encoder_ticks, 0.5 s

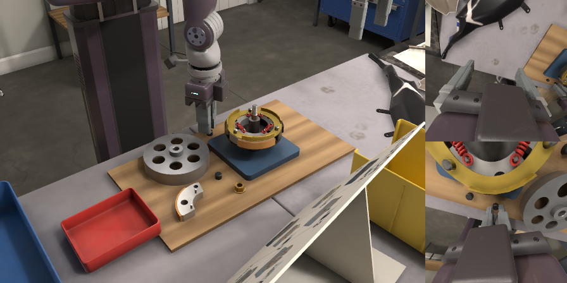R joints -36 49 45 82 0 4 4, 331 8 32, 1 0 -100, 54 -84 0, 14. L joints 32 34 25 93 0 26 -21, 403 400 192, 1 1 -100, 18 -98 -1, 94. Torso joints 789. Base. Camera 1022 -412 596, -68 42 -60, 54 84 -2
1638,2602,2555,2986,2045,2091,2091,14,2407,2440,2336,3111,2046,2344,1807,94,789,0,0,2048

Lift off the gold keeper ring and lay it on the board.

1674,2477,2487,3035,2045,2235,1958,14,2406,2441,2335,3110,2046,2345,1808,94,789,0,0,2048
